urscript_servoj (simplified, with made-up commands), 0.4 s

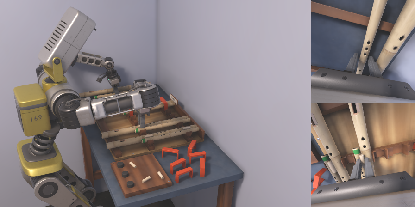R joints 101 19 -109 98 -82 74 -99, 423 -40 77, 0 -1 -100, 10 99 0, 11. L joints 95 69 -113 84 -88 62 -171, 479 444 27, 17 -2 -98, 10 99 0, 32. Torso joints 363. Base. Camera -226 -1457 988, 41 79 -45, 89 -46 0
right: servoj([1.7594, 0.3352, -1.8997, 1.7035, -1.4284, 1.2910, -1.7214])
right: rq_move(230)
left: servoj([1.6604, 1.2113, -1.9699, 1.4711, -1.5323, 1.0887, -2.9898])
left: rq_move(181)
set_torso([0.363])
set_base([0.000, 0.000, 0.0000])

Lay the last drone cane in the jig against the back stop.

right: servoj([1.7609, 0.3357, -1.8982, 1.7036, -1.4270, 1.2929, -1.7218])
right: rq_move(206)
left: rq_move(227)
set_base([0.000, 0.000, -0.0001])
